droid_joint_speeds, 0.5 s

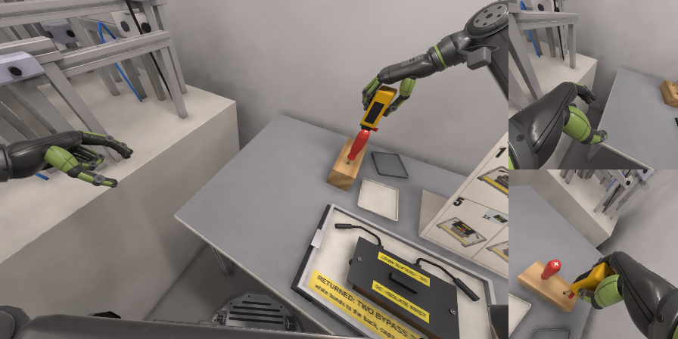R joints 96 43 -70 48 109 -89 -58, 601 -318 210, 5 1 -100, 41 91 3, 34, tips 28 23 124, 21 73 126, 3 70 126, -13 62 120, -28 67 109. L joints 64 119 -59 134 126 -34 32, 335 305 204, 13 -69 -71, -98 -18 -1, 66, tips 15 -6 125, 24 -87 126, 7 -87 125, -10 -40 66, -21 -39 60. Torso joints 393. Base. Head 4 48. Camera 100 5 479, 66 4 -75, 7 -100 0

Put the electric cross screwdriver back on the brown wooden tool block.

[-0.10, -0.04, 0.02, -0.06, 0.00, -0.02, -0.20, 0.81, 0.000, 0.000, 0.000, 0.000, 0.000, 0.000, 0.000, 0.000, 0.000, 0.000, 0.000, 0.000, 0.000, 0.000, 0.000, -0.01, -0.01, 0.01, 0.00, -0.01, 0.00, 0.01, 0.31, 0.000, 0.000, 0.000, 0.000, 0.000, 0.000, 0.000, 0.000, 0.000, 0.000, 0.000, 0.000, 0.000, 0.000, 0.000, 0.000, 0.000, 0.000, 0.000, 0.00, 0.00]
